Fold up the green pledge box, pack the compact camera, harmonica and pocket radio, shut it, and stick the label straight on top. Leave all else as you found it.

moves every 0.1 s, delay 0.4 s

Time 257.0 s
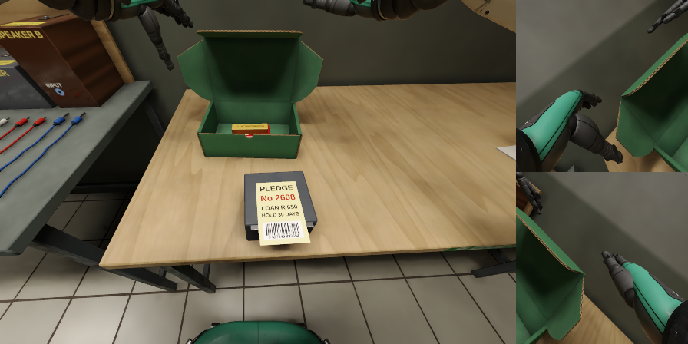C550 R542527372479585549466447578029t556604574i527643597m505654602r482645598l460622585e612525267 L459527373522585549466553423096t517513623i521394624m504393625r487393621l471395602e394515261 E500530

Rt456411539i496473517m499465515r504471518l509487514
Rt442428521i497480510m500477507r503474514l509486512
Rt452452503i499489505m500488502r502482508l506492507
Rt473476495r501492503
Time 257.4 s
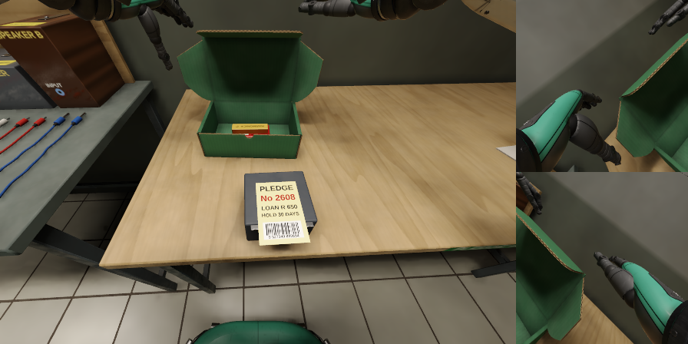C550 R542527372479585549466447578039t573586586i525635607m504645610r483642601l461622586e612525267 L459527373522585549466553423096t515512623i521394624m504393625r488393622l472395602e394515261 E500530

Rt492492497l502497502
Rt499499500l501498501
R499499499t502508502i500495501m500494500r500495500l501496502 L500499505500501500500t500492501i500505501m500505500r500505500l500504502
R498500497t501509502l500495503 L501500514500502500500
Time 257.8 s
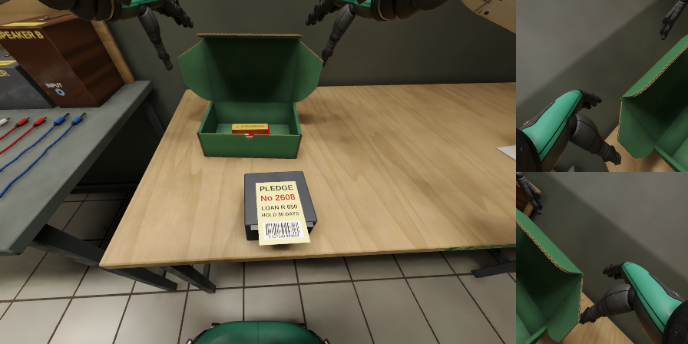C550 R542527372479585549466447578095t522494625i521607624m504609625r487610621l470608600e612525267 L459527373522585548466553422096t515512623i521394624m504393625r488393622l472395602e394515261 E500530

R494501496500499500500t501508502i500495501m500494501r500495500 L507500515500504500500i500505501m500505500r500504500e510498511
R491501496500496500500t501505502i500497501m500499501r500495500e499498501 L516500508500507500500i500504500m500505500r500504500e510498511
R486500497500492500500t501517504i500490502m500496501 L522499498501510500500t500494501m500502500r500504500l500503502
R481497497500489500500t500501500i500498500m500498500l500501500 L524498491501512500500t500499500m500503500
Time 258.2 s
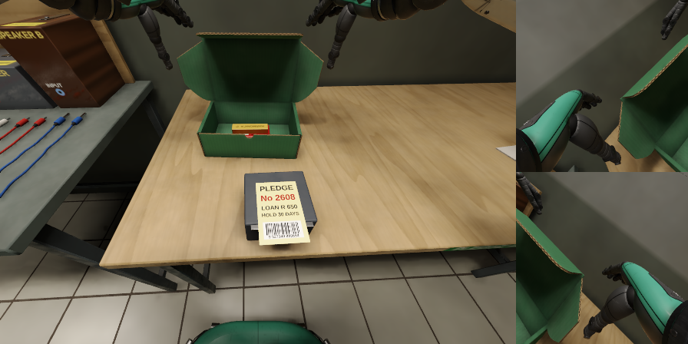C550 R542527372479585549466447578095t514488623i521604625m504605625r487606622l473601604e612525267 L459527373522585548465553423096t515510623i521396625m504395625r488394622l472396603e394515261 E500530

R479498496500487500500t500508501i500496501m500497500 L523498488500514500500t500501500l500502501
R480494496500485500500t501523500i499489501m500493500 L521495487500516500500
R483493496500484500500t502537498i499480501m500489500 L519494488500517500500
R485494495500483500500t502527498i500485500m500492500 L516494489500517500500
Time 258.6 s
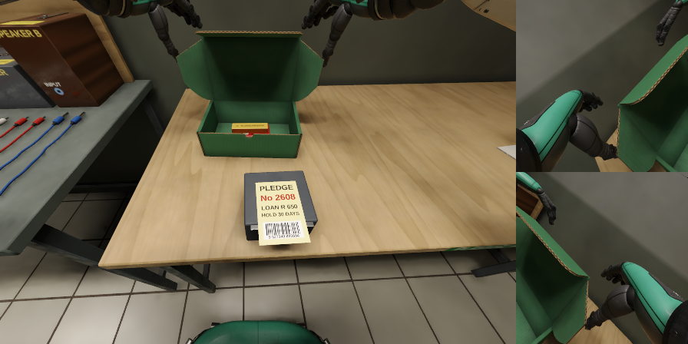C550 R538527371476585548461447575084t515499626i521597626m504600626r488599622l472598606e611524267 L465527377527585546458553427086t515503624i521403625m504401625r488401622l472400604e398514266 E500530

R487496495501483501500t502473497i501514498m500506500 L514496491500517499500
R489497495501482502500t503459496m500509499 L511498492501518498500t502497501
R492499495501482502500t504460494 L509500494501518498500
R495502495501483502500t503476494 L506500495501517498500t503495501e513508512
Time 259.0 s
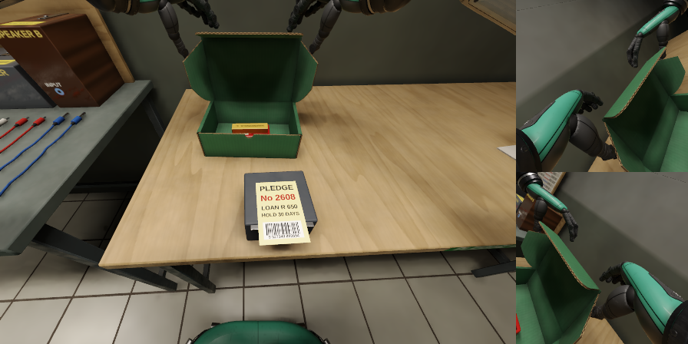C550 R530525369467585541446448566051t514521627i520583628m504591626r488598622l473597606e608525271 L474525371536585539442553438087t514505624i521403625m504403625r488402622l473404607e400518268 E500530

R497505496501484503500t503488496m500501500 L504504496500517498500t503495501e514507511
R498511496501484503500t502497498e489510507 L503510495501517498500e514509511
R498513494502486502500t501504500 L502512493501514498500t502497501
R499507490503491501500t502507502 L502509490502510499500
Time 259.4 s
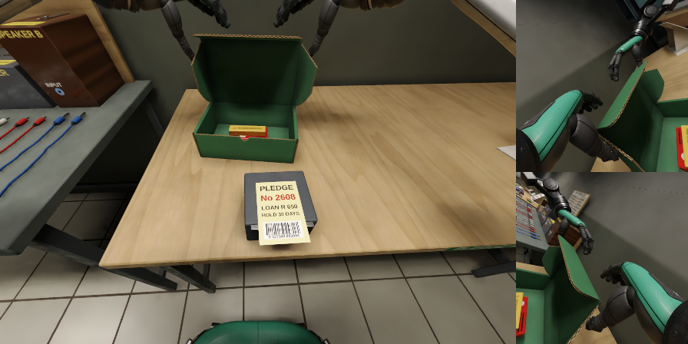C550 R525524366456584531431446549089t514491623i521596626m504597625r488598622l473597606e603530275 L479524368546584530429555455089t514507624i521403625m504403625r488402622l473404607e404524273 E500530

R500505485503494500500t502509503 L501507485503506500500
R500505481504495499500t501510503 L501506481504505500500
R499509477505495499500t503508502 L500509477505505500500t503497501
R498512474506495500500 L500513474506506500500
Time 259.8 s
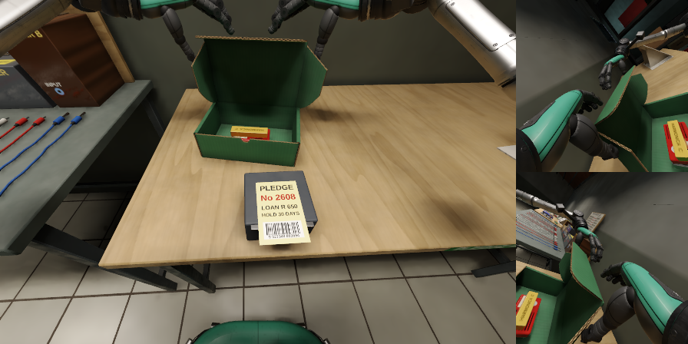C550 R523527364447582522424443531095t517481619i521597626m504598625r488598622l473597606e599534277 L480527365554582519423558474086t515504624i521403625m504403625r488402622l473404607e409527277 E500530

R499515473506494500500t503503501 L499517473506505500500
R499519474506495499500t502502500e517512484 L500520474506505500500
R499523476506495499500t502503500e517512483 L500525476505506501500e484511483
R499526477506495500500t503503501e515514483 L500530477505506502500t502498500i503509503e486510484
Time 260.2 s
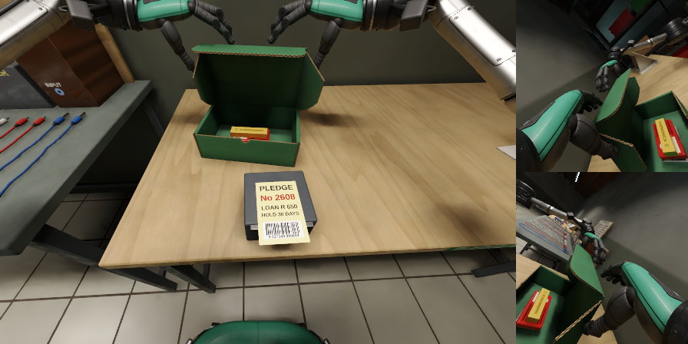C550 R523530357446581522421442521091t516491622i521597626m504598625r488598622l472597606e603538274 L480530358556581520421559484086t514504625i521403625m504403625r488402622l473404607e404531274 E500530

R500526480506496500500t502503501 L499531480506505502500t501498500i503512504
R500529481505497499500t503504501 L500537480505505503500t501499500i504519506
R499526486503497499500t502505501i501498500 L500537485503504504500i506528509
R498517494t501504501i502496500 L500532493t500500499i509538513m501500500
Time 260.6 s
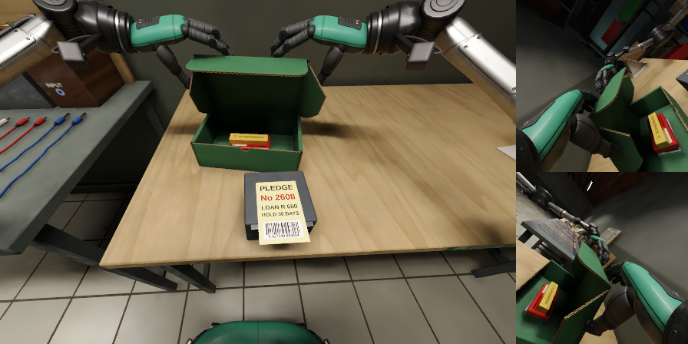C550 R523537346446580526419442509088t515494623i521597626m504598625r488598622l472597606e610543268 L480537347558578524420560496090t517503625i518394623m504403625r488402622l473404607e396536267 E500530

Rt502503501 Li512545516
Ri503492502 L502526497i513553517m503502501
Ri504491503 Lt501500500i513556517m503503501
R496509497t504501501i504490503 L502522498502503508500t501501501i514559516m504504501
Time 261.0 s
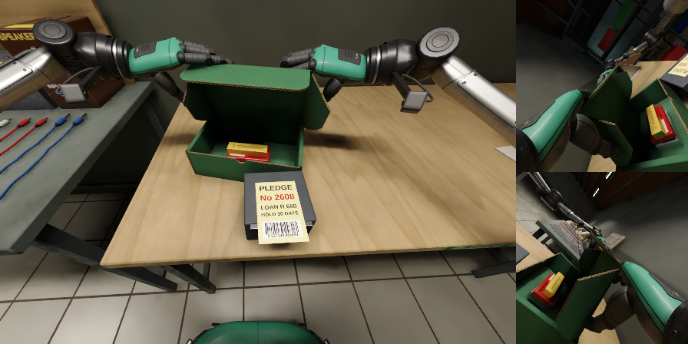C550 R524545340444577530419441502087t515497624i518602624m504598625r488598622l472597606e615548262 L479542341561574528422563503096t516502625i510374612m502402625r488402622l472404606e391540261 E500530

R497505500504499499500t505501501i505488503 L502516500503503508500i514559516
R498502502505499499500i505487503 L502510502504504507500m504504501
R499498503i505487503 L501506503i513556514
R503490504504500500500t503501500i505490502 L500499505504503507500t499500500i511553512m500499500
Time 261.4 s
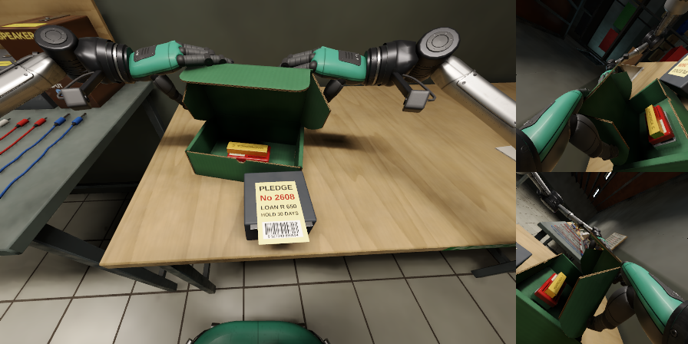C550 R524546339444578527419441502086t513498624i517603623m504598625r488598622l472597606e614548262 L479543341562574527423564502096t515503624i510372610m502400625r488402622l472404606e391541260 E500530

R508479507t501501500 L497491509i509551509e506488509
R514470511501501501500t498498500i501500500e498486506 L492482514502501504500i505537502m498498499e508486511
R518467514498502502500t497497500i498507499 L487469518500498500500i502508500e509484511
R520474515494504503500i497508499 L485474518494495498500i501488502
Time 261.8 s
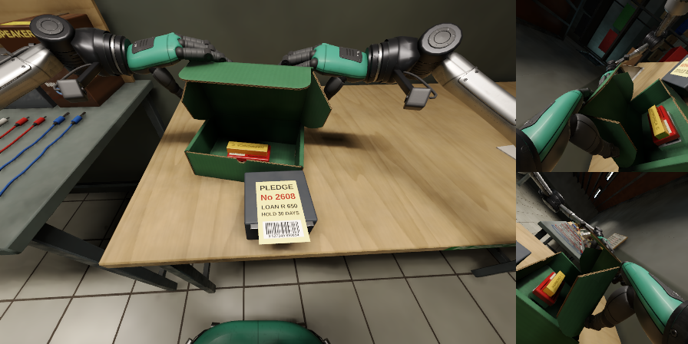C550 R524545340444578529419442501084t517498625i520596625m504598625r488598622l472597606e614547262 L479540342562574527423564503095t516504625i518383617m506405626r488402622l472403606e392540262 E500530

R518485515489507505500 L485485516489492497500i498475501
R516493515486510507500 L485493515486490495500i496474499
R515496514485510508500 L484497514486489494500i496483498
R512497510488508506500 L487498510489491495500i495492498
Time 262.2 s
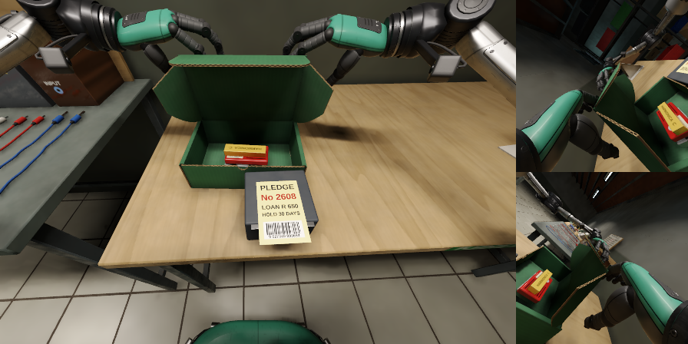C550 R530534344444577530420441502082t517497625i523592626m504598625r488598622l472597606e614543264 L476532347559576527421561504071t515504625i527434626m504402625r488402622l472403606e396535265 E500530

R506499505
Li498498500
L500501500500500500500
hold
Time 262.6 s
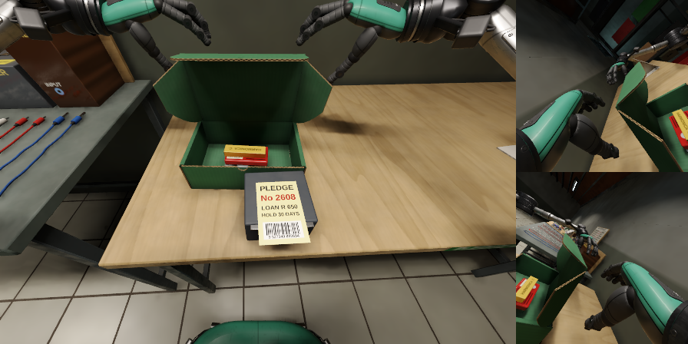C550 R537529350440577523427436523086t516496625i521597626m504598625r488598622l472597606e613541265 L470528353561576520426564482085t515504625i525406626m504402625r488402622l472403606e397533267 E500530

hold
R506500505494504503500t499504500i500496500m500494500r500494500l500495502 L494500504494496498500t500495500i500505500m500506500r500505500l500505502
R512499510489508506500t499510500i500490500m500489500r500489500l500489503 L488500509488492495500t500490500i500510500m500512500r500511500l500511503
R515499512486509507500t500510500i500490500m500488500r500488500l500488502 L485500511486490494500t500490499i500510499m500512500r500511500l500512502
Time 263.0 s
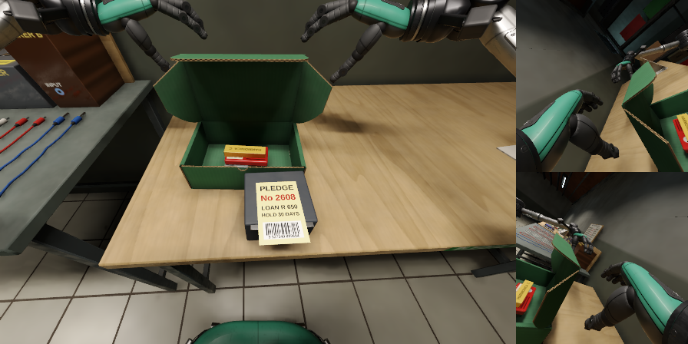C550 R538529351439576521429435528086t516496625i521597626m504598625r488598622l472597606e613541265 L468528354562576519428565476087t515504625i521402626m504402625r488402622l472403606e396533266 E500530

R515499512486509506500t500509499i500490499m500488500r500488500l500489500 L485501511486490494500t500490499i500510499m500512500r500511500l500511500e499504498
R514498512486509506500t500509500i500490500m500488500r500488500l500493499 L484500511486490493500t500489500i500511500m500512500r500512500l500507499
R515498512486509506500t500510500i500489500m500488500r500488500l499498499 L484500511486490493500t500488500i500513500m500512500r500512500l500502499
R515498512486509507500t500511500i500493500m500495500r500495500l500496500 L485499510486490494500t500490500i500505500m500505500r500505500l500504500
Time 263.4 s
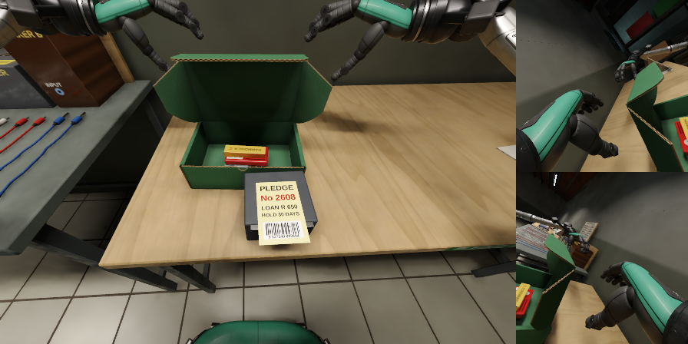C550 R540529353437575518434435537076t515500625i521592626m504592625r488592622l473590609e613540265 L466527356564575516432565467076t515499625i521408626m504408625r488407622l473410609e396532266 E500530

R515499512487509507500t500508500i500495500m500496500r500496500l500496500e502493499 L485500510486490494500t500497500i500505500m500504500r500504500
R515499512487510506500t500503500i500496500 L485500510486491494500t500498500i500503500
R515499512486510506500t501516496i500489498m500493498 L484501511486490494500t500498500i500502500m500501500
R514500511486509506500t500502500i500498500m500499500 L485501510486490494500t501486498i500507499m500504499r500501500
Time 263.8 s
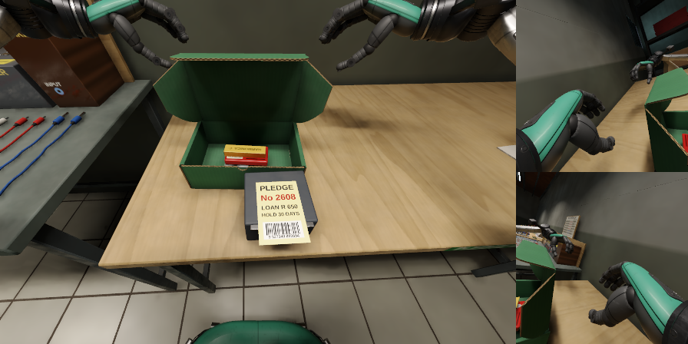C550 R546528358432572511446440559049t515513625i521579626m504576625r488577622l473579609e614539265 L459527360569572510444561444047t515485624i521422625m504424625r488422622l473421609e396533266 E500530

R514501511487509507500 L485502510486490494500t500499500i500501500m500501500
R514503511487509507500m500503501 L485505509486490494500t500491498i500506499m500502499
R513507510486509506500t500497500i500502500 L487508508486490494500t499506501i500497501m500498501
R510511508486509506500 L489513507486490494500e497497497
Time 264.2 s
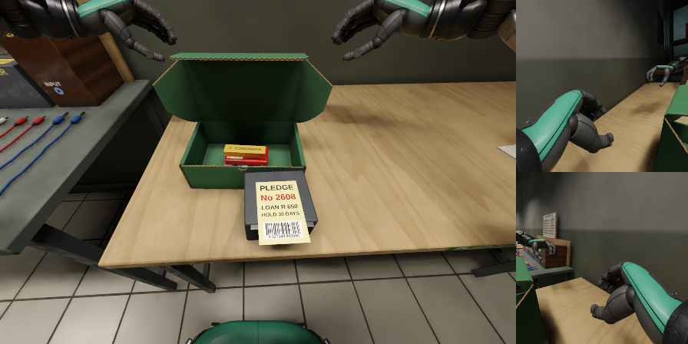C550 R552527363427568507461449577033t515523624i521571625m504571625r488573622l473575609e614536265 L453527365574567506458552425038t515480624i521427625m504428625r488426622l473424609e396532266 E500530

R507515505486509506500t500499500 L493516504486491494500
R504518503486509507500 L496517501486491494500i500499500
R502519501487509507500 L499519500486490494500
R501519500487509506500 L499519500486490494500
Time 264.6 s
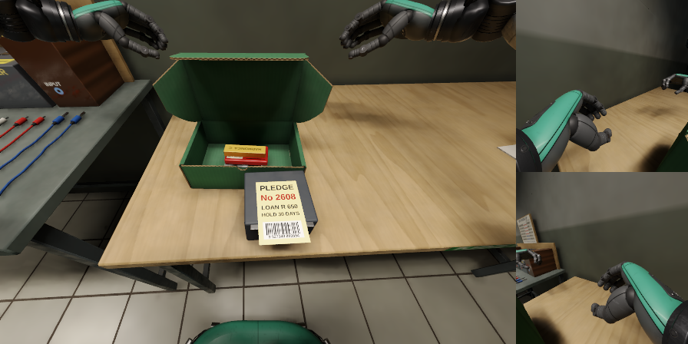C550 R558528368421561504476463590035t515522624i521572625m504572625r488573622l473575609e614535265 L447529369579561503475537411028t515473623i521431625m504429625r488427622l473424609e396531266 E500530

R500517499487509505500 L499517499487491494500
R500511499492506504500 L500511499492494496500
hold
hold
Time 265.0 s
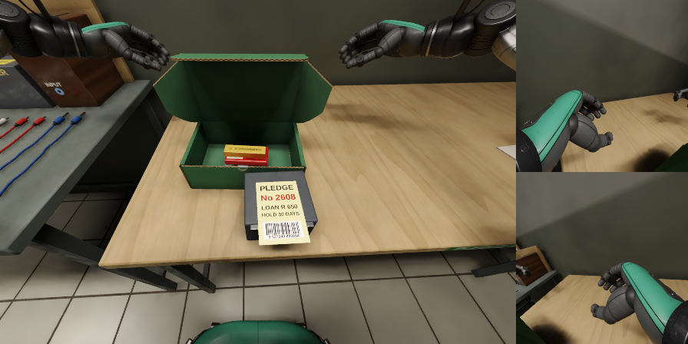C550 R560535369416554503492481598036t515521624i521572625m504573625r488573622l473575609e615536263 L446536370584554502490519402036t515479624i521428626m504428626r488427622l473424609e394531263 E500530

L500499500
hold
hold
hold
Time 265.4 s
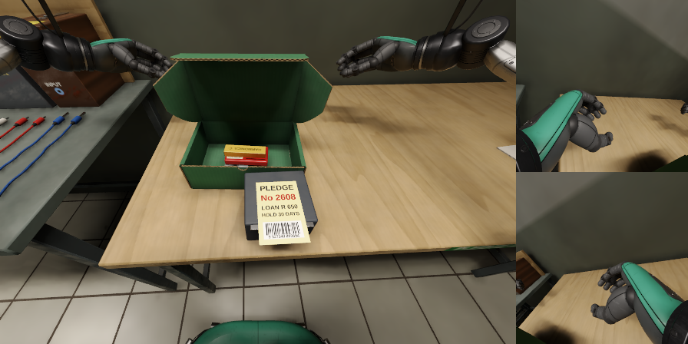C550 R560540369413549505501493600036t515521624i521572625m504573625r488573622l473575609e617537261 L446541370587549503500507400036t515479624i521428626m504428626r488427622l473424609e392532261 E500530

R500499499 L500498500
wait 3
B496501499
B484502499
B468504499
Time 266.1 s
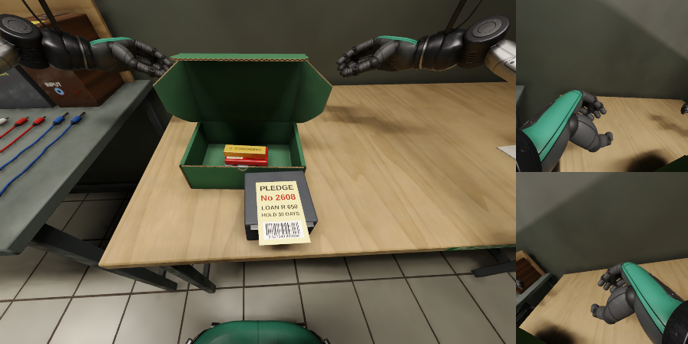C550 R560540369413550505501492600036t515521624i521572625m504573625r488573622l473575609e617537261 L445540370587550503500507400036t515479624i521428626m504428626r488427622l473424609e392532262 E500530

B456506499
B451507498
R499498498 L499499498500500500500 B452507498
R500503502499500500500 B461505499
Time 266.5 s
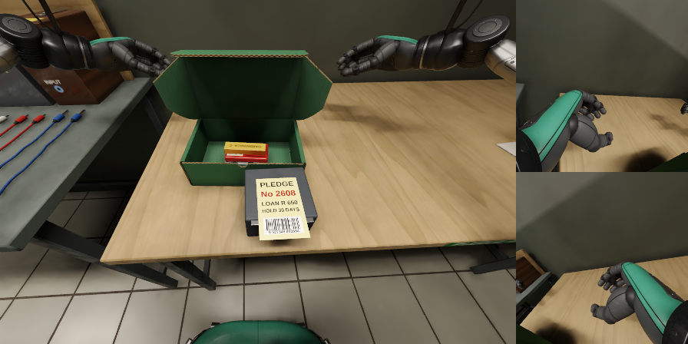C551 R560541369413550504501493600036t515521624i521573625m504573625r488573622l473575609e617536261 L445541370587550503500506400036t515479624i521428626m504428626r488427622l473424609e392531262 E500530

B477503499
L501502503
hold
hold
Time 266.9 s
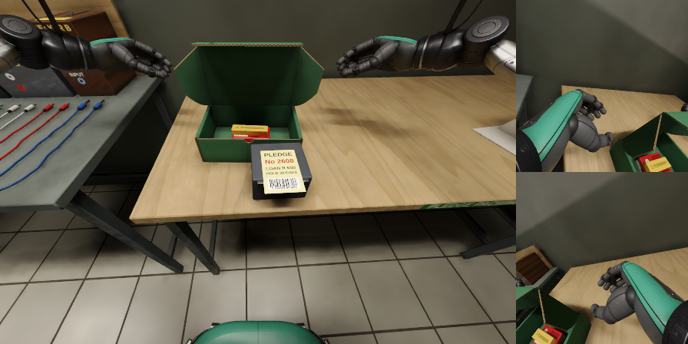C550 R560540369413550505501492600036t515521624i521573625m504573625r488573622l473575609e618537264 L445540370587550503500507400036t515479624i521428626m504428626r488427622l473424609e392532264 E500530

hold
hold
hold
hold
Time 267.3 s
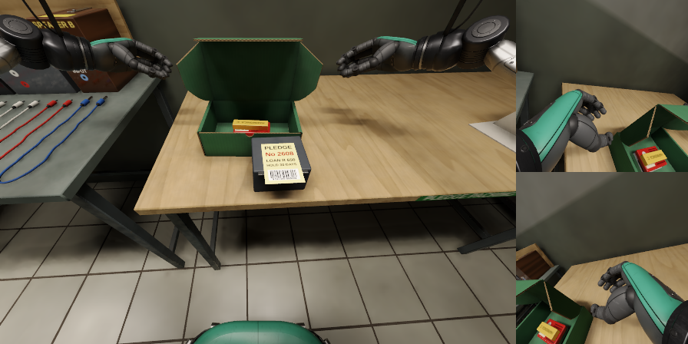C550 R560540369413550504501493600036t515521624i521573625m504573625r488573622l473575609e617536260 L445541370587550503500507400036t515479624i521428626m504428626r488427622l473424609e392531261 E500530

hold
hold
hold
R484500496505500500500 L509500497505500500500
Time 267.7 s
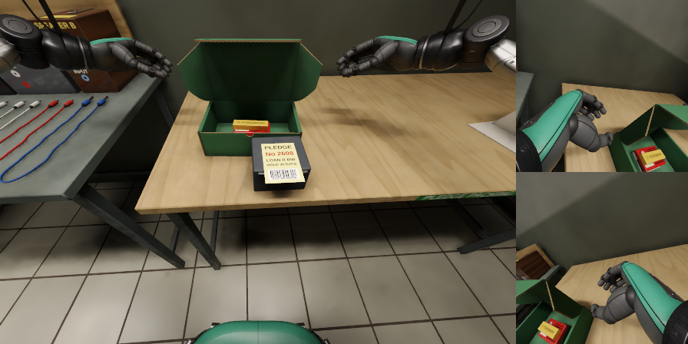C550 R560540369413550504501493600036t515521624i521573625m504573625r488573622l473575609e617537261 L445540370587550503499507400036t515479624i521428626m504428626r488427622l473424609e392532262 E500530

R469501494509500499500 L518501495509501500500
R465501494507501499500 L525501495507501500500
R469499497 L527499497503500500500
R472499499501500501500 L528500499
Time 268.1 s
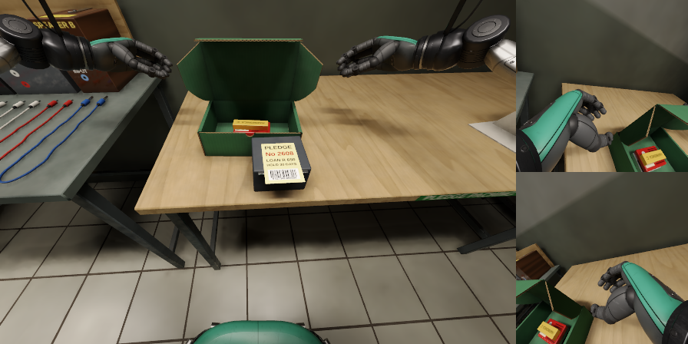C550 R559540369413550505501492600036t515521624i521573625m504573625r488573622l473575609e617537261 L446540370587550503500508400036t515479624i521428626m504428626r488427622l473424609e392532262 E500530

R475499500 L525500500
R478499500 L522500500
R480499500e495494506 L520499499
R481500499 L519499499t501500500
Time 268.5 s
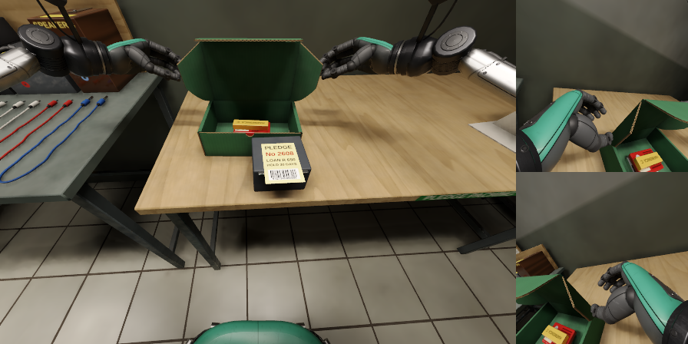C550 R545540368414550509502484599036t515521624i521573625m504573625r488573622l473575609e617538261 L456541369587549507499516401036t515479624i521428626m504428626r488427622l473424609e391533261 E500530

R481499499 L518499499
R481500500 L518500500e504494505
R481500501t502500500 L519500501
R482500502 L518500502
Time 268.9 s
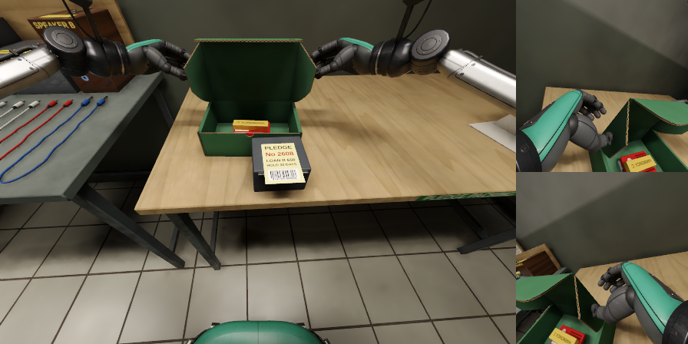C550 R536540368413549509501484599036t514521624i521573625m504573625r488573622l473575609e615537264 L465541369587549507499516401036t514479624i521428626m504428626r488427622l473424609e393533263 E500530

R483500502 L517500502t502500500
R484499502500500500500t502500500 L516499502
R486499502 L514499501
R491499501 L509500501
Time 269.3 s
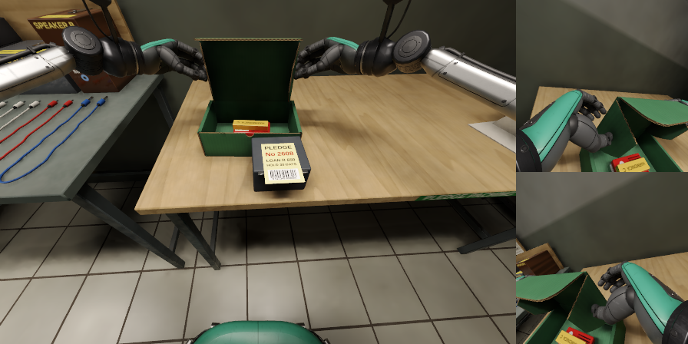C550 R529540368413549509501484599036t514521624i521573625m504573625r488573622l473575609e613536266 L473541369587549507499516401036t514479624i521428626m504428626r488427622l473424609e395531265 E500530

Rt503500500 Lt502499500
Lt502499500
hold
Rt501499500i500498500m500497500r500497500l500497500 Lt501500500i500503500m500503500r500503500l500503500
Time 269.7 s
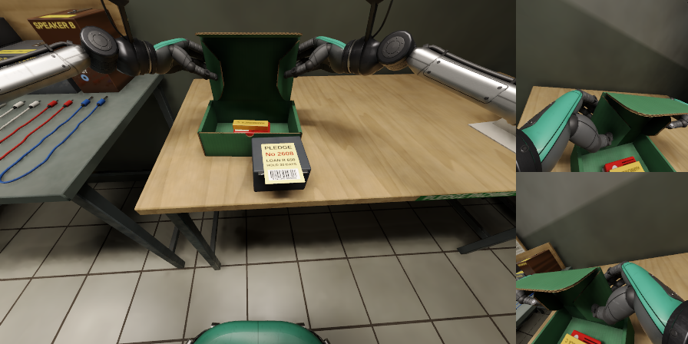C550 R523540369414549509501484599036t514521624i521573625m504573625r488573622l473575609e610535269 L479541369587549506498516401037t515479624i521428626m504428626r488427622l473424609e397530267 E500530

Rt500499500i500495500m500495500r500495500l500495500 Lt500501500i500506500m500506500r500505500l500505500
Rm500495500r500495500l500495500 Lr500505500l500505500
Ri500495500m500495500r500495500l500495500 Li500501500m500506500r500505500l500505500
Ri500495500m500495500r500495500l500495500 Lt500497500i500502499m500501499r500507500l500507500
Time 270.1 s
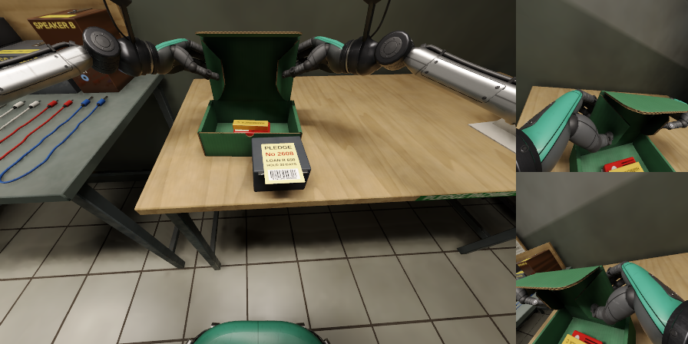C550 R523540369414549509501484599036t516521624i521572625m504572625r488573622l473575609e609535269 L479541370587549507499516401036t515479624i521428626m504428626r488427622l473425609e397530268 E500530

Ri500495500m500495500r500495500l500495500 Lt501490499i500505499m500502499
Rt500502500i500499500m500500499r500495500l500495500 Lt502483497i499509498m500502498
Rt501510499i500498499m500500499r500497500 Lt502482496i499509498m500504499r500503499
Rt502517497i500495498m500499499 L500499499t501485497i500510498m500505499r500504498l500502500
